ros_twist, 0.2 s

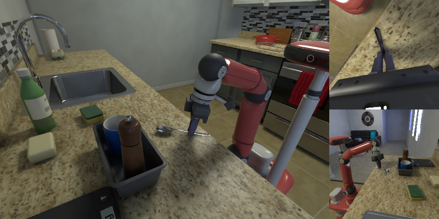R 415 36 926, 15 -10 -98, 57 82 0, 9. Camera 724 410 1279, -42 -76 -49, -88 48 0

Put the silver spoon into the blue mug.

twist: {linear: {x: 0.004, y: 0.004, z: 0.054}, angular: {x: 0.00, y: 0.00, z: 0.00}}
gripper: {position: 0.000}
